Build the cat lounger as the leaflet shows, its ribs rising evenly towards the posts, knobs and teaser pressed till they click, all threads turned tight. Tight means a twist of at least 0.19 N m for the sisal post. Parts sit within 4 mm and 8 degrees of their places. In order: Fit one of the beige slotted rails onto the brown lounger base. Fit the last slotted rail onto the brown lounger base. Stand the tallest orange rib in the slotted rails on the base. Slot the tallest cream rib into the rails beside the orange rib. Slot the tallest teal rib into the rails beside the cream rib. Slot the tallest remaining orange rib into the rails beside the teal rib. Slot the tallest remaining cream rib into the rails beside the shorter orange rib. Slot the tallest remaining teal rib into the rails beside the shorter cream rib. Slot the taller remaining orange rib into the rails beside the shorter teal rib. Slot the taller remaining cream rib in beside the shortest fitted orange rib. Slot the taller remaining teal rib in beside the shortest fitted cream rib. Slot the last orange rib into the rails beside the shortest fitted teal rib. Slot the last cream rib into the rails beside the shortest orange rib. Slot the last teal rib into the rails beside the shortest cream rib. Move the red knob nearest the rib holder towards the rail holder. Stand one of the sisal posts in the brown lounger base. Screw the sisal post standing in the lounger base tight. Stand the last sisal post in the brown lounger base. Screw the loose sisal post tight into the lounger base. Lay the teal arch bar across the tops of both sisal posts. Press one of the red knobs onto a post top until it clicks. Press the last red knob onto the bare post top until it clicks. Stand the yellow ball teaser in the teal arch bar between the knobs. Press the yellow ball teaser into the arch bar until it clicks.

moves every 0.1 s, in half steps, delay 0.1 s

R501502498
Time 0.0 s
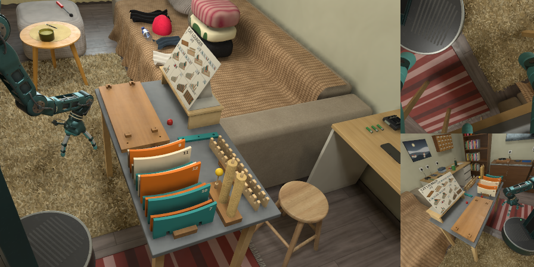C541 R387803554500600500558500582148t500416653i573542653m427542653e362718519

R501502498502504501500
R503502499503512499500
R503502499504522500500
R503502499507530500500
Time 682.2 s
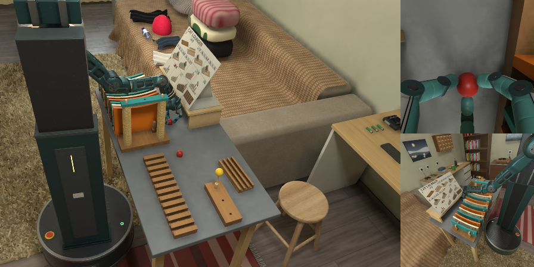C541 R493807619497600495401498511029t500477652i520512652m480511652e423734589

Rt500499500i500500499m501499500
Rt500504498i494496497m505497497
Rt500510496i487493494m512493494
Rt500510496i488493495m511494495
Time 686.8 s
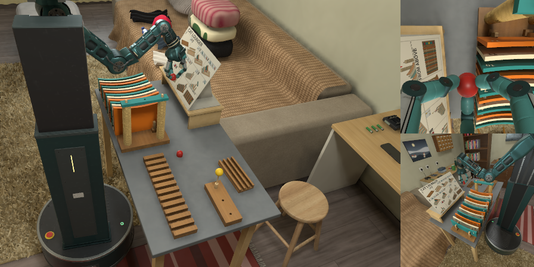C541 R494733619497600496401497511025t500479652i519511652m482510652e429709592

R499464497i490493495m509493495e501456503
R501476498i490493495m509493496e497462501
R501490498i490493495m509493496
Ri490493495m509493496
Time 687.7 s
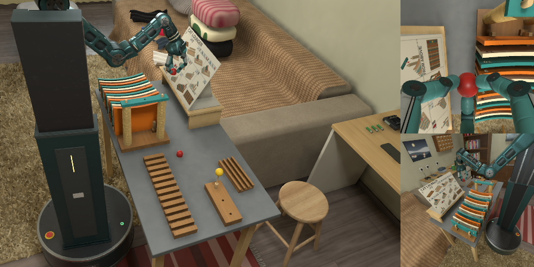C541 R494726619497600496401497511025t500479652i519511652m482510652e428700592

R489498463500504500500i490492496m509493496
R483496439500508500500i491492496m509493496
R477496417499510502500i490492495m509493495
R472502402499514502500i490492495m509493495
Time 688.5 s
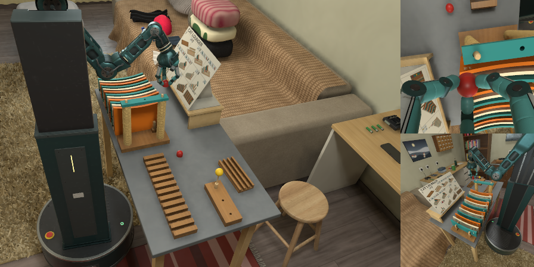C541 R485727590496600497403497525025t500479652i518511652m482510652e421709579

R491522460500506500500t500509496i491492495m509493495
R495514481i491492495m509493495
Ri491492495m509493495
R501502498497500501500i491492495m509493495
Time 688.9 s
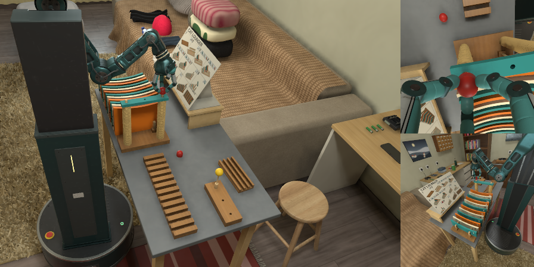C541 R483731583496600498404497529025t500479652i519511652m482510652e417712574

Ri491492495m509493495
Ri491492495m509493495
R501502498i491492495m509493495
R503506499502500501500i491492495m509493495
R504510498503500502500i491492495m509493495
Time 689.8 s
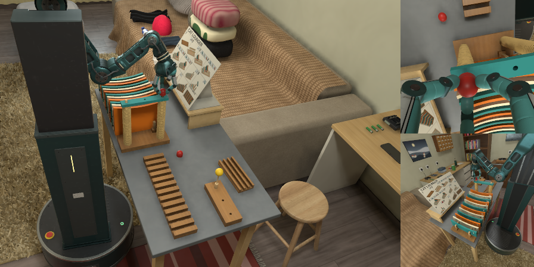C541 R484733583495600498404496529025t500479652i519511652m482510652e417712574

R499516497i491492495m509493496
R501512498i491492495m509493495
R501508498i491492495m509493495
Ri491492495m509493495
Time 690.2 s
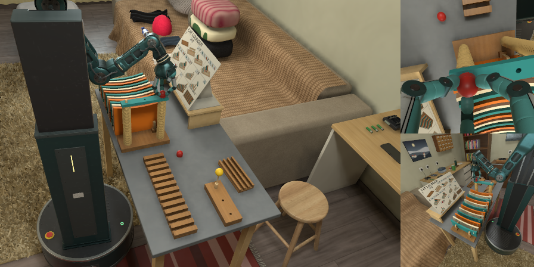C541 R483736583495600498404496529025t500479652i519511652m482510652e415712573

Ri491492495m509493495
Ri491492495m509493495
R501504498t500511495i488490493m512491494
R501508498t500517492i481486489m518488489
R501512498t500517491i480486488m519487488
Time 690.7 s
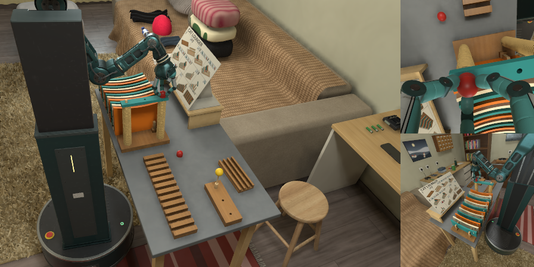C541 R484736583495600498404496529025t500480652i518511652m482510652e415713573

R501518498t500520490i477484486m522485486
R501522498t500522488i474482482m525484483
R501526498t500524487i472481480m527483481
R501528498i472481480m527483481
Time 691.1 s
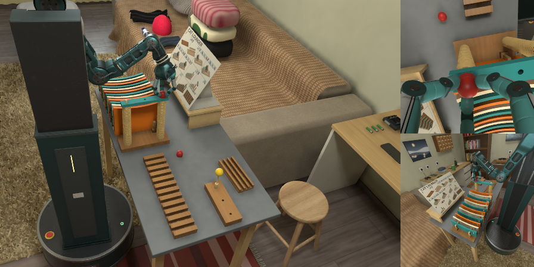C541 R484737583496600498404497529023t500480651i518510651m483510651e415713573

R501528498501500503500m528484480
Rt500523488m528484481
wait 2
R501518498
R501510498
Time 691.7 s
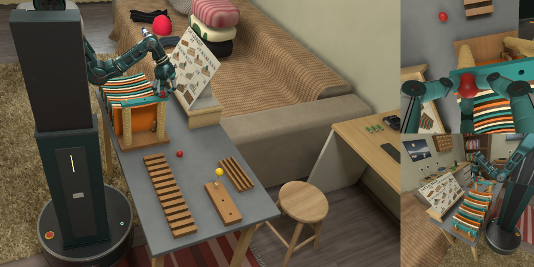C541 R483737583497600498404497529023t500480651i518510651m483510651e415713573

R501500498
R501494498
R501492498
Rt500521489i473485483m526485483
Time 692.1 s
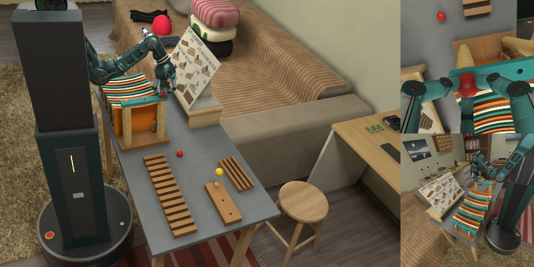C541 R483736583495600498404496529023t500480651i518510651m483510651e415713573

Rt500523487i471483480m528484480
hold
Rt500518491i477487486m522487486
Rt500506497i492495496m508495496
Rt500499500i501500500m499500500
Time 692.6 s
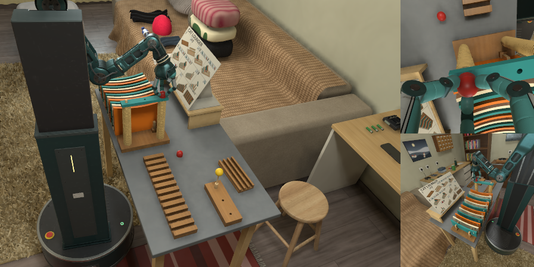C541 R483736583495600498404496529024t500480651i518511652m483510651e415713573

Rt500499500
Rt500498500i501501500m498501500
Rt500497500i502501500m498501500
Rt500494500i505503500m494503500
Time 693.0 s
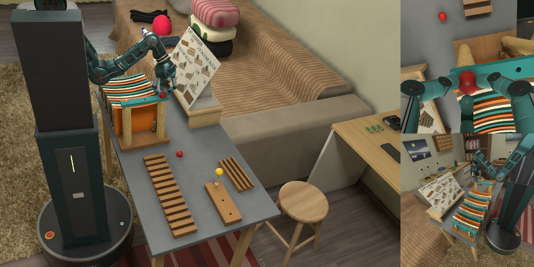C541 R484735583496600498404496529027t500478651i520511652m482511651e416712573

Rt500493501i505503500m494504501
Ri504503500m494503501
hold
R499500497t500498500
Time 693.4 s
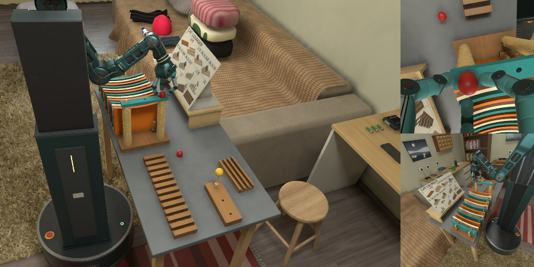C541 R484735583495600498404496529041t500471652i525514652m475514652e416712573

R501488498t500499500
R501474498t500497500i502501500m497501500
R504462500500498500500i502501500
R507454504500496500500
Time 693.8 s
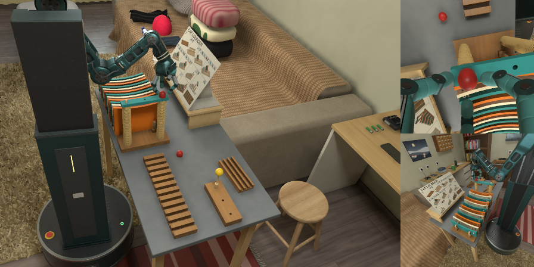C541 R484731583495600498404496529045t500469652i526515652m473515652e417712574

R518450513498492499500
R526454522498488499500
R528466523498488499500
R523480520499490497500
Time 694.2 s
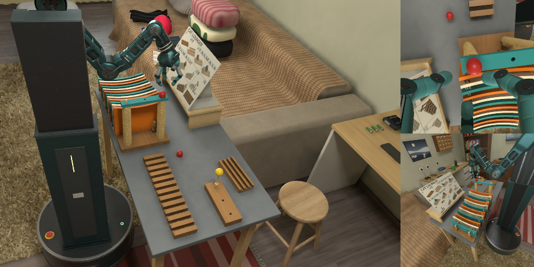C541 R488721587496600497403497523047t500468652i527516652m472516652e424708576

R512492512
R503498502
R499502497500500500500
hold
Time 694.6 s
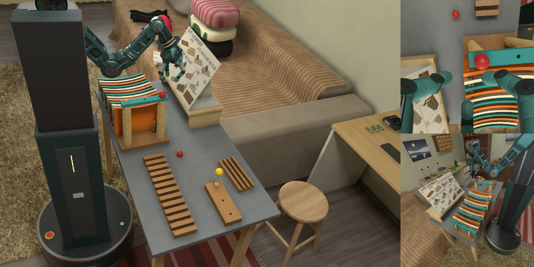C541 R490719589497600496402498519047t500468652i527516652m472516652e427705578

B500500501
B500500511
B500500528
B500500547
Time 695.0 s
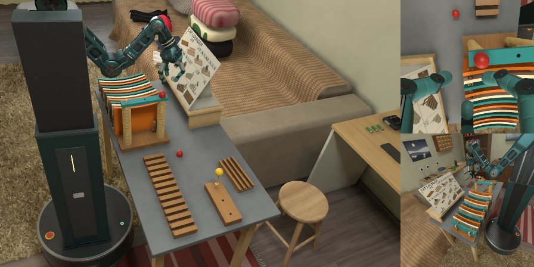C541 R489719591497600496402498517047t500468652i527516652m472516652e426705579

B500500558
R497500501 B500500560
B501500555
R502502497 B503501540
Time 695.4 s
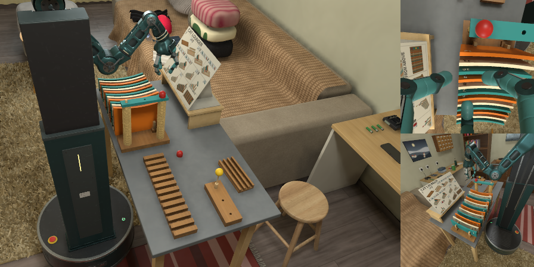C541 R480719606498600496400498502048t500468652i527516652m472516652e421705584

B502501518
B495501502
R502502497 B483502494
B470502494
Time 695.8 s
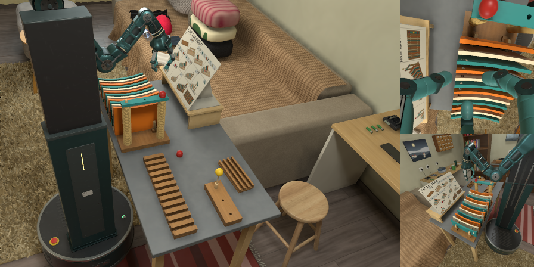C541 R477719611499600495400498497048t500468652i527516652m472516652e418706587

B458501497
B448501500
B440501495
B435501493
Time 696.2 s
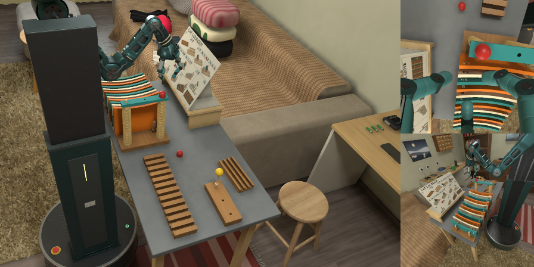C541 R488719591498600495400498500048t500468652i527516652m472516652e426706572

R501502498 B433501493
B431500495
B432501491
B439500492
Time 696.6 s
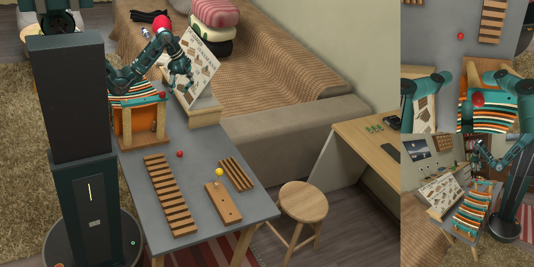C541 R501720565498600495400498503048t500468652i527516652m472516652e440705546

B448500494
B457500496
B468500496
B481500498
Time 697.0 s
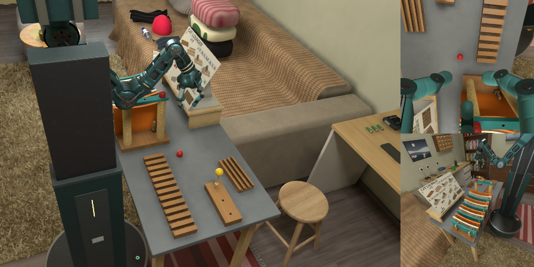C541 R512719542498600496400498505048t500468652i527516652m472516652e451705523

hold
hold
hold
hold
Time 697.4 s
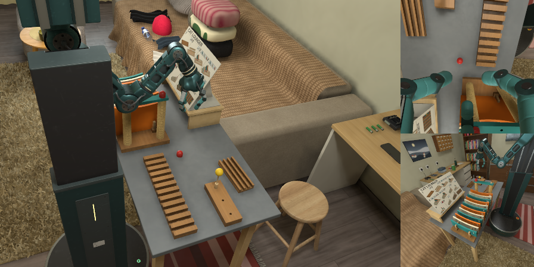C541 R512719541498600496400498505048t500468652i527516652m472516652e453705518

hold
hold
hold
hold
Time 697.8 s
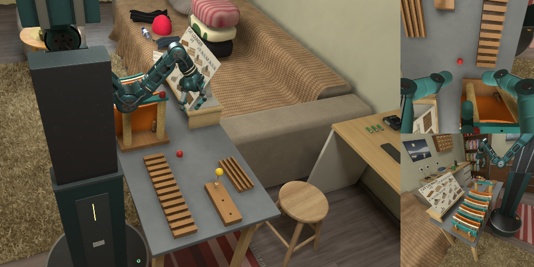C541 R513719539498600496400498505048t500468652i527516652m472516652e453705518

hold
hold
R501502494
R502508492e492506518
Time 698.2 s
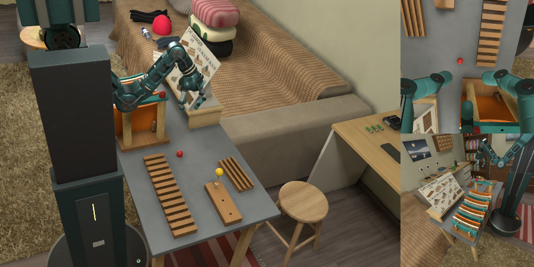C541 R512719540498600495400498505048t500468652i527516652m472516652e453705518

R501522494e493520519
R501540498e493536519
R500552500e492546518
R502556501e489548519
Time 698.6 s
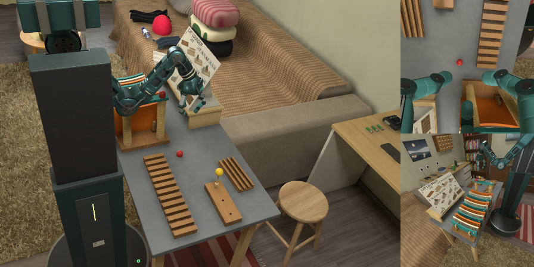C541 R512725540498600496400498505048t500468652i527516652m472516652e453709518

R504550498e492546518
R503538495e497540521
R503520495e497524521
hold
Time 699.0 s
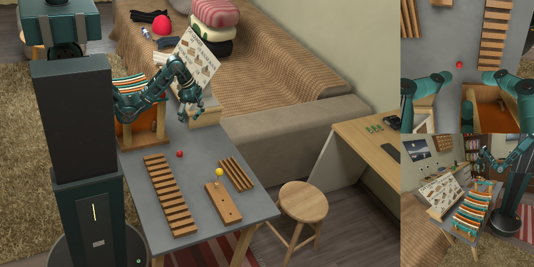C541 R513734540498600496400498505048t500468652i527516652m472516652e453719518

R501502498
hold
hold
R501520503
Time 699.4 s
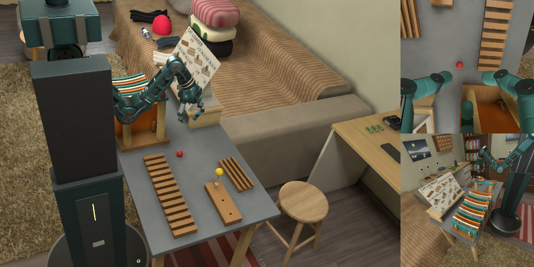C541 R513734540498600496400498505048t500468652i527516652m472516652e453720518

R499538509
R498566520503502499500
R495586527
R495604532504504498500
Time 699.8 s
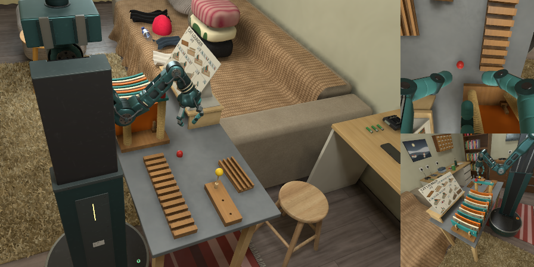C541 R512743543498600497400498506048t500468652i527516652m472516652e450722518

R495608532504504498500
R495612532504504498500
R494612534504504498500
R495612532501504498500
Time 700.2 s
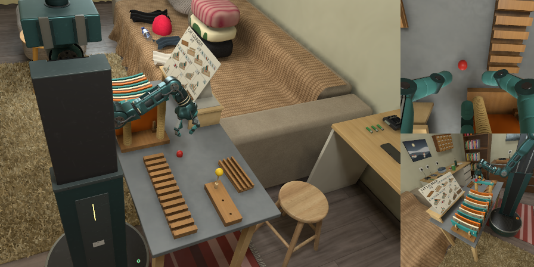C541 R511765550499600498400499509048t500468652i528516652m472516652e442726517

R494610529501504498500
R495606527502504497500
R497600524
R499578518
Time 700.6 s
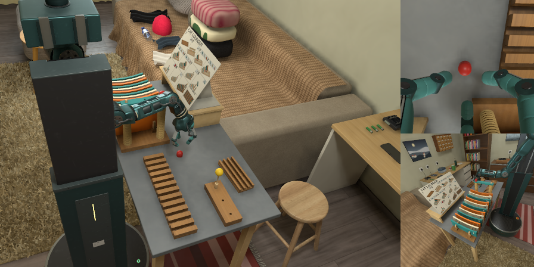C541 R510787557499600499401500511048t500468652i528516652m472516652e439727519

R499552509503500499500
R499526502
hold
R501502498
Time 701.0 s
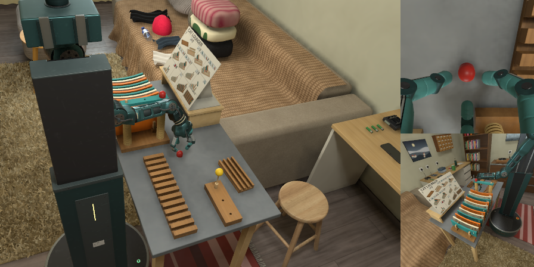C541 R509797559500600500401500511048t500468652i528516652m472516652e440726520

hold
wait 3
R500500496
hold
hold
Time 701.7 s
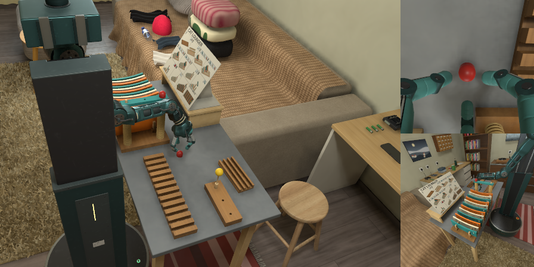C541 R509797559500600500401500511048t500468652i528516652m472516652e440726520

hold
R502516497
R502528497500502500500
R502536497
R502538497
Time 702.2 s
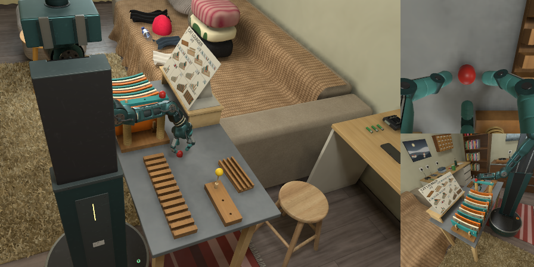C541 R509799559500600500401500512048t500468652i528516652m472516652e441726521

R499536497
R499528497
R499516497
hold
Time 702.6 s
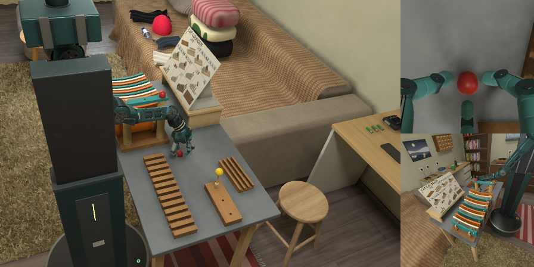C541 R510806559500600500401500512048t500468652i528516652m472516652e443724523

hold
Rt500503500i498499500m502499500
Rt500505500i496498500m504498500
Rt500505500
Rt500505500i496498500m504498500
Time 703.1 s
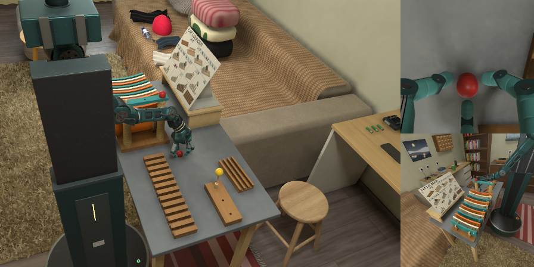C541 R510807559500600500401500512043t500470652i526515652m474515652e443724523

Rt500505500i496498500m504498500
Rt500505500i496498500m504498500
Rt500505500i496498500m504498500
Rt500505500i496498500m504498500
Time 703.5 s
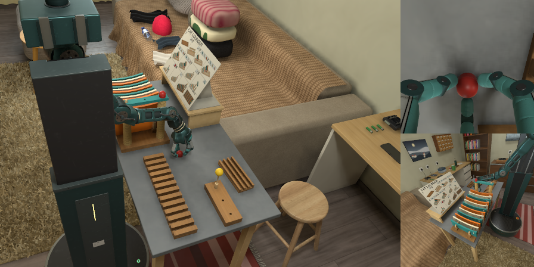C541 R510807559500600500401500512032t500477652i521512652m478513652e443724523

Rt500502500i496498500m504498500
Rt500503499i497498499m503498499
Rt500507496i491495495m509495495
Rt500512494i485491492m515491492
Rt500513494i484491491m516491491
Rm515491492
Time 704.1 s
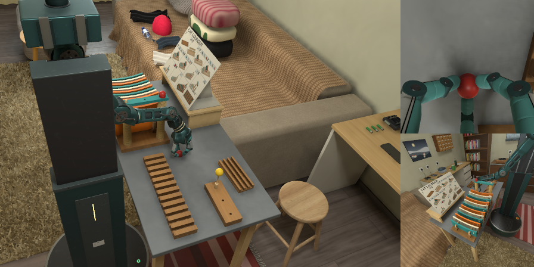C541 R510807559500600500401500512025t500480652i519511652m481511652e443724523

hold
Ri485491492
hold
R501498498
R499486497
R499470497
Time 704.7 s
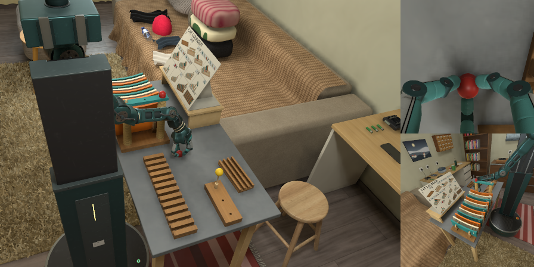C541 R510807559500600500401500512025t500480652i519511652m481511652e443724523

R499462497
R498458496500498500500
R488452493499494502500
R473446491501490503500
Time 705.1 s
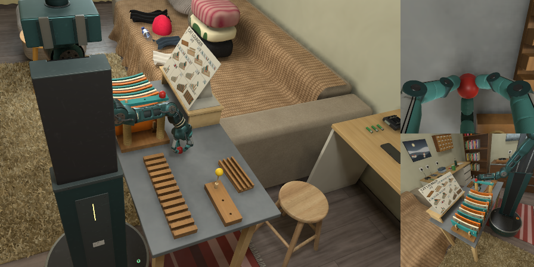C541 R509800559501600500401501512025t500480652i519511652m481511652e440726521

R456434488501484503500
R442424484502476501500
R430422485501470503500
R424428483501466503500
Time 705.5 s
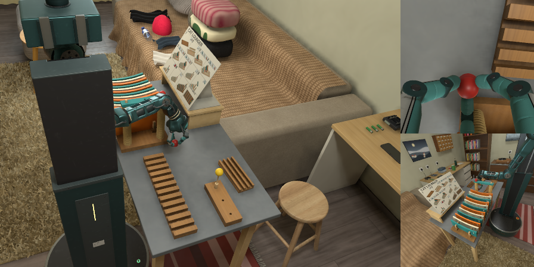C541 R501786557500600500400500501025t500480652i519511652m481511652e431730515

R427436483501468503500
R437446484501472503500
R454462487500478504500
R471476490500486504500
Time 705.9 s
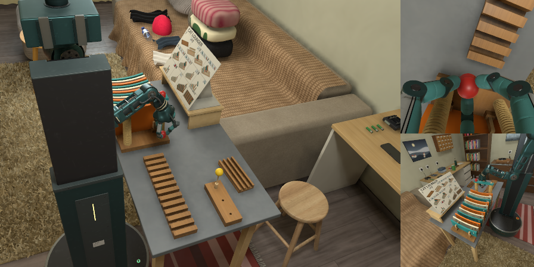C541 R486772554500600501402500479025t500480652i519511652m481511652e420734508

R487490495501492503500
hold
R502502497499500502500
hold
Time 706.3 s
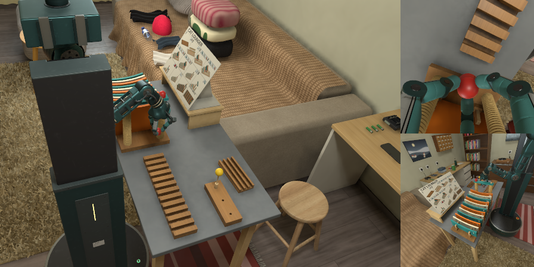C541 R482768554498600501404499472025t500480652i519511652m481511652e418734507

hold
hold
R502492497e503490511
R502476497e503474511
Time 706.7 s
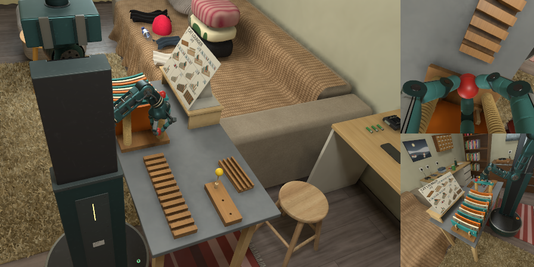C541 R482768553498600500404498472025t500480652i519511652m481511652e419734507

R504458498e505460512
R502450497e505454512
R502450497e505454512
R502456497e503454511
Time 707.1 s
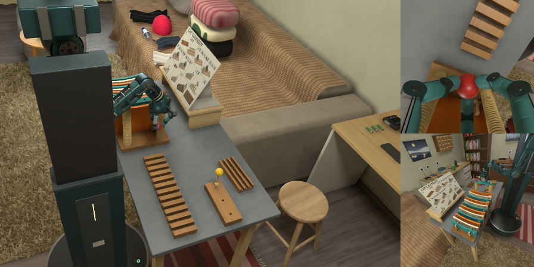C541 R482759553498600500404498472025t500480652i519511652m481511652e419727507

R502468497e500456507
Re499470506
hold
hold
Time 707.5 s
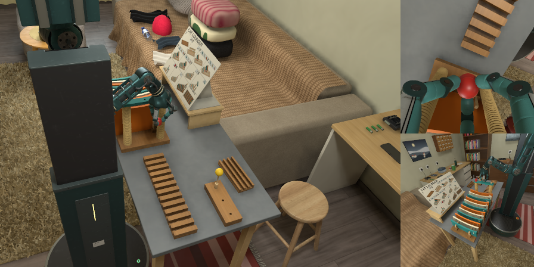C541 R482754553498600500404498472025t500480652i519511652m481511652e419719507

hold
hold
R494486499500498500500
R482470499502496501500
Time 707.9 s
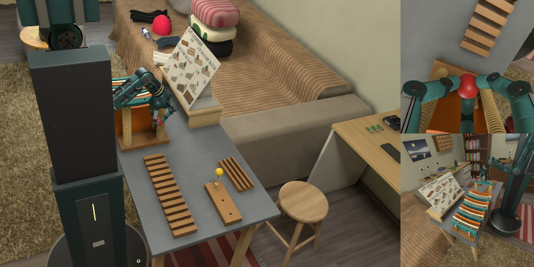C541 R482753553498600500404498472025t500480652i519511652m481511652e419719507

R467448501502494501500
R452432507502490501500
R438426515499488502500
R430432521496486502500
